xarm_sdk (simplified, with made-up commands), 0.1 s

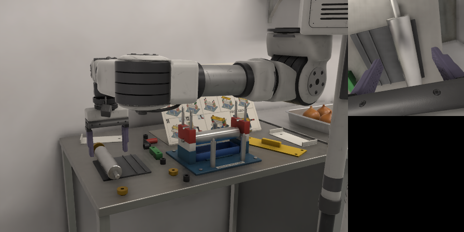R 718 -15 72, 0 0 -100, 74 68 0, 85. Base. Camera 266 776 400, 30 -92 -25, -95 -31 0
arm.set_servo_cartesian([717.5, -14.8, 71.6, 180.0, -0.2, 132.5])
arm.set_gripper_position(656)
base.move(0.0, 0.0, 0.0)

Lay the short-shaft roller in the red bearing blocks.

arm.set_servo_cartesian([731.3, -30.4, 45.3, 180.0, -0.1, 132.5])
arm.set_gripper_position(448)
